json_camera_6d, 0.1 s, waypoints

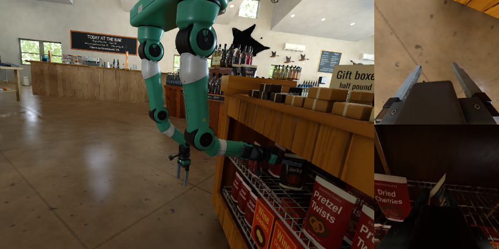R 463 163 876, 95 24 20, 15 23 -96, 42. L -32 335 1215, -9 97 22, 49 23 -84, 80. Base. Camera 896, 9 -97 -22
{"right": {"position": [0.463, 0.163, 0.876], "rotation": [0.275, -0.944, -0.183, 0.150, 0.231, -0.961], "gripper": 0.042}, "left": {"position": [-0.032, 0.335, 1.215], "rotation": [0.867, -0.035, 0.498, 0.491, 0.233, -0.839], "gripper": 0.080}, "base": [0.000, 0.000, 0.000]}

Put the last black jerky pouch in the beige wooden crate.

{"right": {"position": [0.464, 0.164, 0.874], "rotation": [0.274, -0.945, -0.177, 0.157, 0.226, -0.961], "gripper": 0.029}, "left": {"position": [-0.032, 0.335, 1.216], "rotation": [0.867, -0.035, 0.498, 0.491, 0.232, -0.839], "gripper": 0.080}, "base": [0.000, 0.000, 0.000]}
